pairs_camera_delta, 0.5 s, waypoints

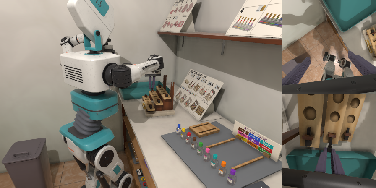R 91 -55 1494, -2 84 54, -99 6 -13, 13. L -280 -217 1383, 1 93 36, 98 5 -17, 128. Base. Camera 1407, -1 -93 -36

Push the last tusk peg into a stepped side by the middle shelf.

R: position x=+1 y=+7 z=-1 grip=-13 | L: position x=+0 y=+0 z=+0 | base forward=+0 left=+0 turn_left=+0.0
